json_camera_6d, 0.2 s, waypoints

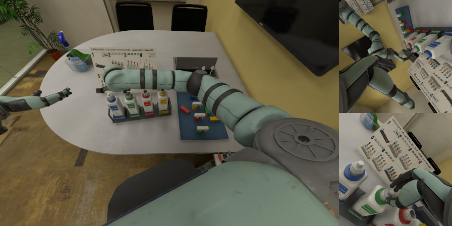R -216 -109 582, -5 51 86, -15 -85 50, 22, tips 12 22 104, 20 56 106, 5 56 105. L -408 -72 397, -4 -60 80, -100 1 -5, 81, tips 13 10 103, 18 -89 104, 3 -90 105. Base. Head -24 53. Camera 649, 4 -54 -84
{"right": {"position": [-0.216, -0.109, 0.582], "rotation": [-0.987, 0.106, -0.118, -0.151, -0.854, 0.498], "gripper": 0.022, "thumb": [0.012, 0.022, 0.104], "index": [0.020, 0.056, 0.106], "middle": [0.005, 0.056, 0.105]}, "left": {"position": [-0.408, -0.072, 0.397], "rotation": [-0.020, 0.797, 0.603, -0.999, 0.011, -0.046], "gripper": 0.081, "thumb": [0.013, 0.010, 0.103], "index": [0.018, -0.089, 0.104], "middle": [0.003, -0.090, 0.105]}, "base": [0.000, 0.000, 0.000], "head": [-0.414, 0.918]}

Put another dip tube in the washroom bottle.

{"right": {"position": [-0.215, -0.112, 0.581], "rotation": [-0.987, 0.106, -0.118, -0.151, -0.854, 0.498], "gripper": 0.022, "thumb": [0.013, 0.022, 0.104], "index": [0.020, 0.057, 0.106], "middle": [0.005, 0.057, 0.105]}, "left": {"position": [-0.408, -0.072, 0.397], "rotation": [-0.020, 0.797, 0.604, -0.999, 0.010, -0.047], "gripper": 0.081, "thumb": [0.013, 0.010, 0.103], "index": [0.018, -0.089, 0.104], "middle": [0.003, -0.090, 0.105]}, "base": [0.000, 0.000, 0.000], "head": [-0.414, 0.918]}
